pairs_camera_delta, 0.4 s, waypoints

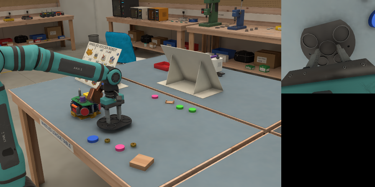R -133 126 1518, 4 94 34, -75 25 -61, 55. Base. Camera 670, -4 -94 -34

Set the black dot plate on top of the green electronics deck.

position x=-10 y=-92 z=-26 rotation rx=+0.8 ry=+22.5 rz=+8.3 grip=-10 | base forward=+0 left=+0 turn_left=+0.0
